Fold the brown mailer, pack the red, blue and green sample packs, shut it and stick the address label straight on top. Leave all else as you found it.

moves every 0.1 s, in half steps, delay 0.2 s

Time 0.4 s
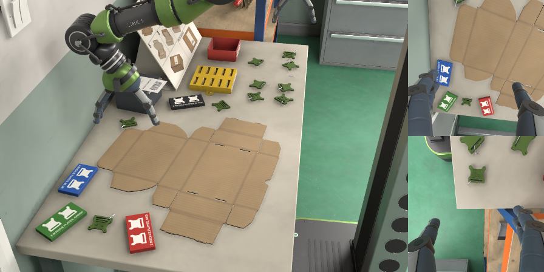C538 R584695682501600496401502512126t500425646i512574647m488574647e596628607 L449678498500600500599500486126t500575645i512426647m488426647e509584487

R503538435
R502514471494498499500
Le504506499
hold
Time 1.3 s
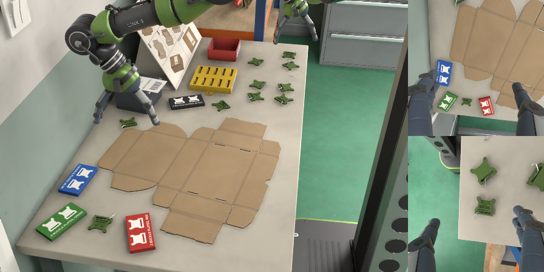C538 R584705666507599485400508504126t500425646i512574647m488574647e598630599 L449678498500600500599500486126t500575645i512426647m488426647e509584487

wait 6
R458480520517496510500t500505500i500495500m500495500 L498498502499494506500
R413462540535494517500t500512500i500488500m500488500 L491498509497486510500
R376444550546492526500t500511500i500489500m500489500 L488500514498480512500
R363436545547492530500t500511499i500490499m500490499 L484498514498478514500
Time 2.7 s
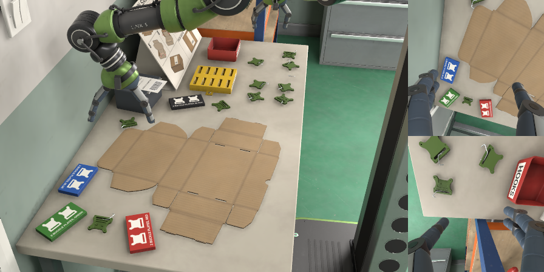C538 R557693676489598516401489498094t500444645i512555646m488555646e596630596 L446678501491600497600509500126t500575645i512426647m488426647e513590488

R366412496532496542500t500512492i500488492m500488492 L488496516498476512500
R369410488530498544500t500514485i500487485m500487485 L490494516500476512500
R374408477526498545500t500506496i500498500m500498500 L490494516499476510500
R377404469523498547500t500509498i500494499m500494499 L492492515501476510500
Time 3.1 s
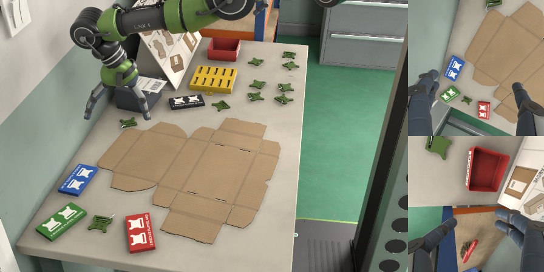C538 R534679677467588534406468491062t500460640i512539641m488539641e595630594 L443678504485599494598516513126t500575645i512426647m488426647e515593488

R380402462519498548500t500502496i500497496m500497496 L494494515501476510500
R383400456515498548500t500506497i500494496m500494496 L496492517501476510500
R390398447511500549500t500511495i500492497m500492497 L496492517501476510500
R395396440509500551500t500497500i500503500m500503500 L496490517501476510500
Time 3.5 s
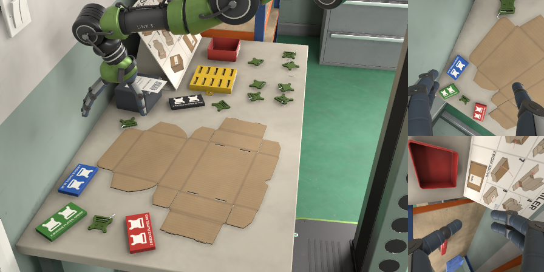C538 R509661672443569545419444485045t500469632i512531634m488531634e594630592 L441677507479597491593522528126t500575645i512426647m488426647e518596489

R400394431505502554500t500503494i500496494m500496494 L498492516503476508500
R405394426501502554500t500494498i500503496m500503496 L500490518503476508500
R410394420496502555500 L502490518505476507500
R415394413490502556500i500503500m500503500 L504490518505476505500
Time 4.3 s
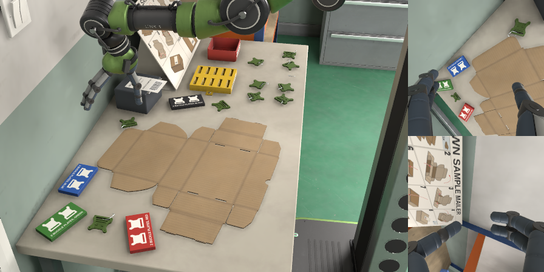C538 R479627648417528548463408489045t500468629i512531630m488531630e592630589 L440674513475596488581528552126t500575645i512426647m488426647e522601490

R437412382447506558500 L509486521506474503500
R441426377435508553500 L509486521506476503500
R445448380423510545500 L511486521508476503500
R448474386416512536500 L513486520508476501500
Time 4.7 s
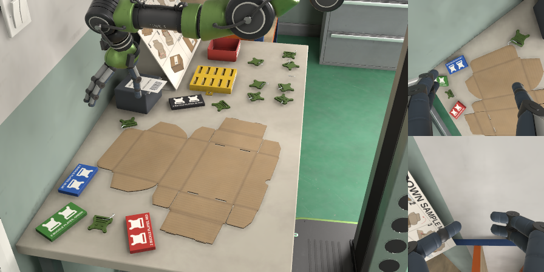C538 R467611630412511546495401514045t500468629i512531630m488531630e589630588 L441673517475596487571528565126t500575645i512426647m488426647e525604490

R450504398412516524500 L515486522508476501500
R453528406409518513500 L515484524508476501500
R456552417409520498500 L517484524510476501500
R459572425410520488500 L519484524510476499500
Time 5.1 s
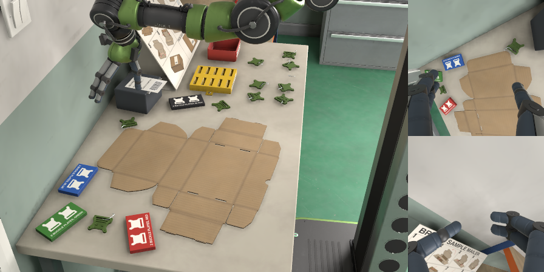C538 R458607611414516548517420557045t500468629i512531630m488531630e583629586 L442670520476596488561525575126t500575645i512426647m488426647e528607491

R465590436412524478500 L519482524512476498500
R470602444415526471500 L519482524512476498500
R479610452418530463500 L522482525512478496500
R488616457422532458500 L522482525512478496500
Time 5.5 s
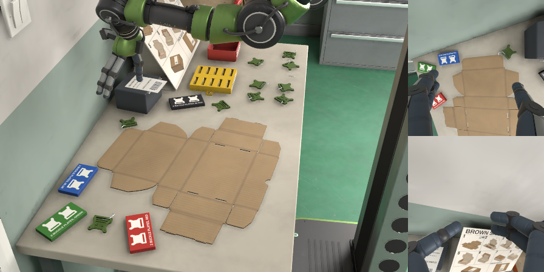C538 R451620599422546543523457587045t500468629i512531630m488531630e576627585 L445668524478597490550520584126t500575645i512426647m488426647e532610491

R497616466425534452500 L524480527512478496500
R506614471428534449500 L526480527512478496500
R515608478432536445500 L528478526511478494500
R524604481435538442500 L528480526513478494500
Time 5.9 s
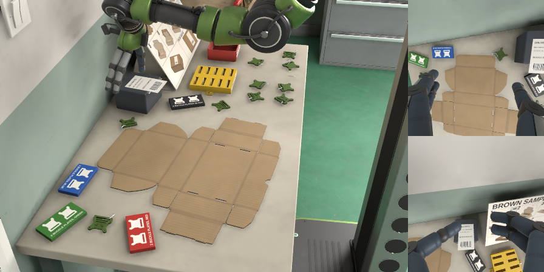C538 R448641591445579527534492594045t500468629i512531630m488531630e568624586 L448665529481598494538513591126t500575645i512426647m488426647e535612491

R530596486437540440500 L530480526513478494500
R535584489442538443500 L528480524513480494500
R527556494460528459500 L521484517509486495500
hold
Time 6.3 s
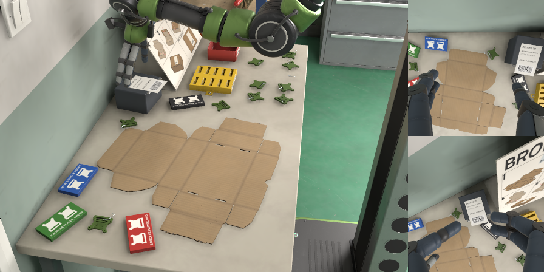C538 R454660587482598498558512581045t500468629i512531630m488531630e559619590 L454661534485599500525504597126t500575645i512426647m488426647e540615490

hold
hold
R504498497500500500500
hold
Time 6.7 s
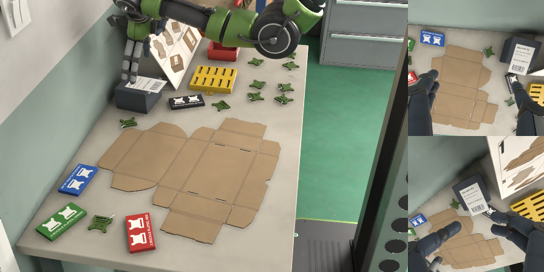C538 R456664587491599490564513576045t500468629i512531630m488531630e557618591 L455660536486599501522502598126t500575645i512426647m488426647e540616490

hold
hold
R504498499 L504498499
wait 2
L504498497
hold
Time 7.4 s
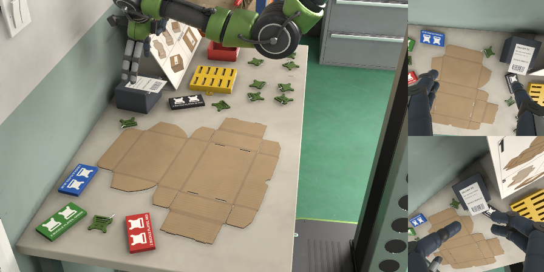C538 R456664587491599490564513576045t500468629i512531630m488531630e558618591 L455660536486599501522502597126t500575645i512426647m488426647e540616490

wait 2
B499503499
B495511497
B490523493
B484535489
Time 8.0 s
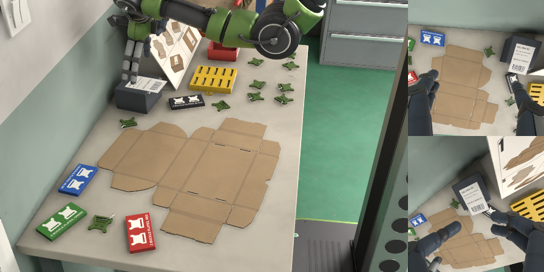C538 R456664587491599489564514576045t500468629i512531630m488531630e558618591 L455660535486599501522502597126t500575645i512426647m488426647e540616490

B480545486
B477552484
B475557483
B474559482
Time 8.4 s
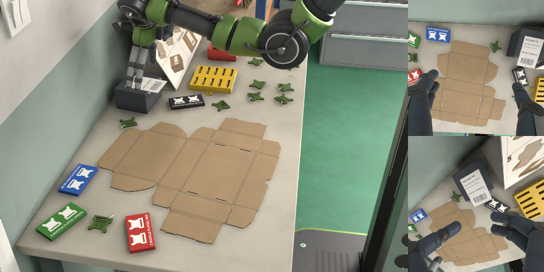C538 R463664576491599490567514573045t500468629i512531630m488531630e564618579 L460660524486599502526502597126t500575645i512426647m488426647e544616478

B474559482
B476555482
B479549485
B483540488
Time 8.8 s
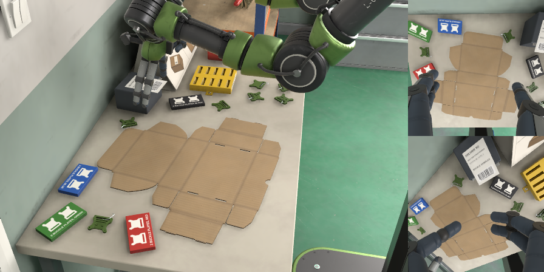C538 R473664557491599490570513570045t500468629i512531630m488531630e573618556 L467660506486599503531502595126t500575645i512426647m488426647e548616456

B487530491
B492518494
hold
hold
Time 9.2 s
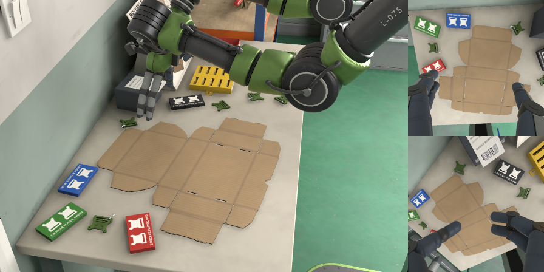C538 R478664544490599491573513567045t500468629i512531630m488531630e579618539 L471660493487599503534501594126t500575645i512426647m488426647e550616440

hold
hold
hold
hold
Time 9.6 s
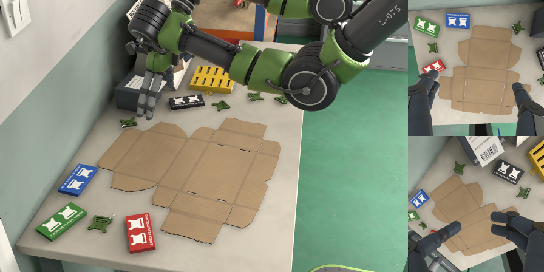C538 R478665546490599490573514567045t500468629i512531630m488531630e580618537 L471661495487599503534502594126t500575645i512426647m488426647e550616439

hold
hold
hold
hold
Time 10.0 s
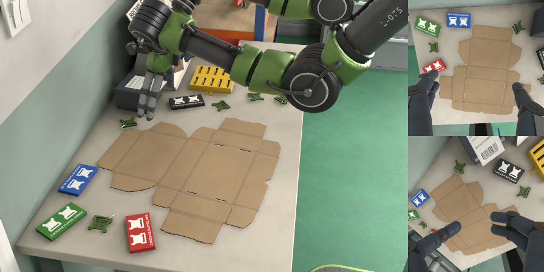C538 R479664545490599491573513567045t500468629i512531630m488531630e580618537 L471660494487599503534502594126t500575645i512426647m488426647e551616439

hold
hold
hold
L503500497
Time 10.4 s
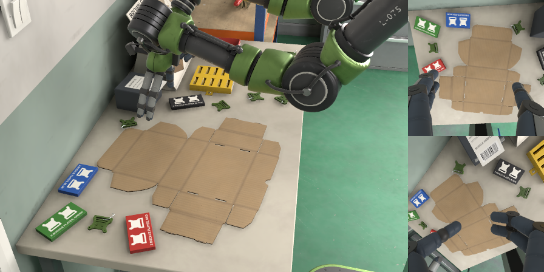C538 R478664545490599491573514567045t500468629i512531630m488531630e580618537 L471660494487599503534502594126t500575645i512426647m488426647e550616439

R501508498e494506502 L501508498e496506501
R502522499e494520502 L502522499e494520502
R502540499e496536501 L502540499e496536501
R502554499e496546501 L502554499e496546501
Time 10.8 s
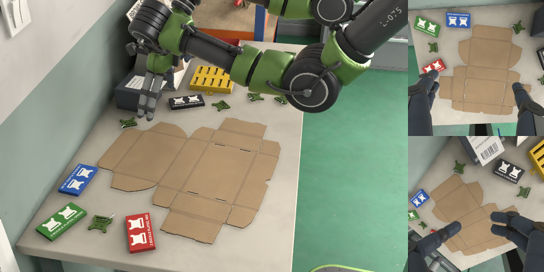C538 R479665545490599491573513567045t500468629i512531630m488531630e580618537 L471661494487599503534502594126t500575645i512426647m488426647e551616439

R502562499e496550501 L502560499e496550501
R502558499e496552501 L502558499e496552501
R502556499e496552501 L502556499e496552501
R502552499e496552501 L501554498e496552501
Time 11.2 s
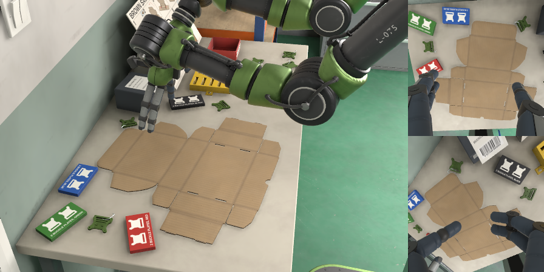C538 R478674545490599491573513567045t500468629i512531630m488531630e580625537 L471670494487599503534502594126t500575645i512426647m488426647e551623439

R501552498e496552501 L501552498e496552501
R501552498e496552501 L501552498e496552501
R501552498e496552501 L502552499e496552501
R504552499e496552501 L502552499e496552501
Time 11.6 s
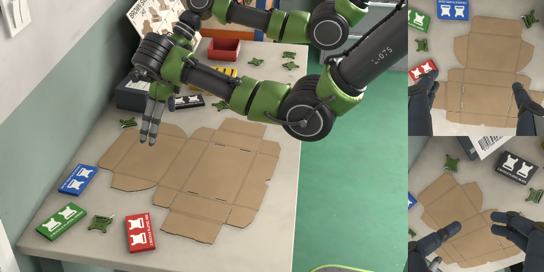C538 R478683545490599491573514567045t500468629i512531630m488531630e580635537 L471680494487599503534502594126t500575645i512426647m488426647e551632439

R504550499e496552501 L504550499e496552501
R504546499e496552501 L504546499e496552501
R502536499e494548502 L504536499e494548502
hold
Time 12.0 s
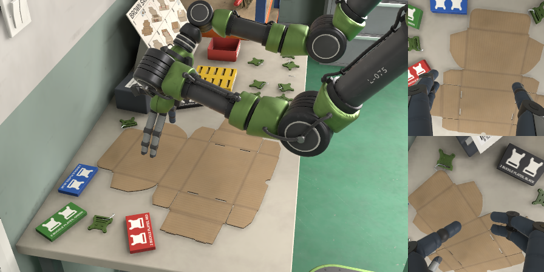C538 R479692545490599491573513567045t500468629i512531630m488531630e580644537 L471689494487599503534502594126t500575645i512426647m488426647e551642439

hold
hold
hold
hold
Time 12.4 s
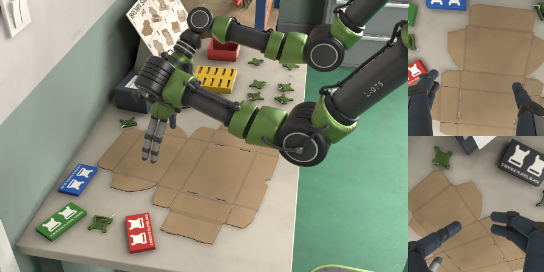C538 R478696545490599491573513567045t500468629i512531630m488531630e580650537 L471692494487599503534502594126t500575645i512426647m488426647e550648439

E500507
E499515
E499518
hold
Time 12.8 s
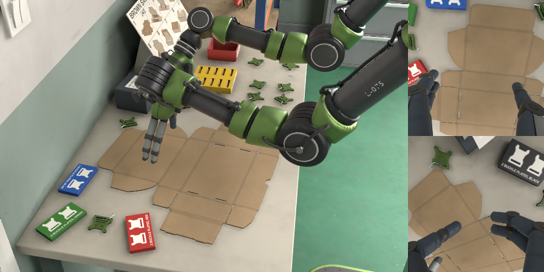C538 R479696545490599491573513567045t500468629i512531630m488531630e580650537 L471692494487599503534502594126t500575645i512426647m488426647e550648439

hold
hold
hold
hold
hold
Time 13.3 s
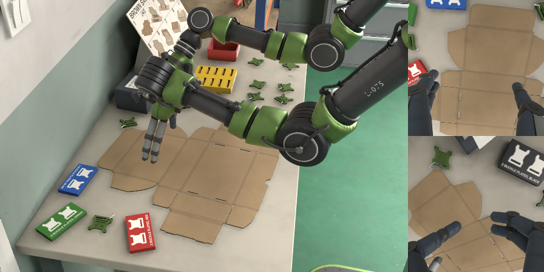C538 R479696545490599491573513567045t500468629i512531630m488531630e580650537 L471692494487599503534502594126t500575645i512426647m488426647e550648439

hold
R498534499 L485524504502500508500
R491568496 L468550511504500514500
R486598495 L455570516505500519500
R487598497 L449574520506500521500
R491570498501502502500 L449576520506500523500
R498536499 L453572517506502523500
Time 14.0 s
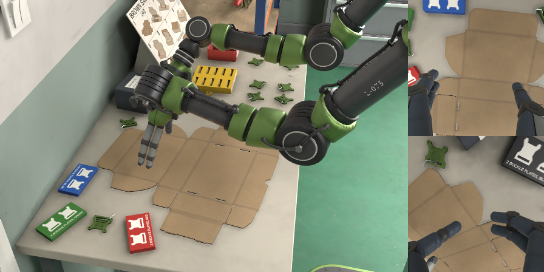C538 R477707545491599491573513567045t500468629i512531630m488531630e578649537 L466700496480598505534502594126t500575645i512426647m488426647e549647440

L468550511
L485524504503500510500
R504498499
hold
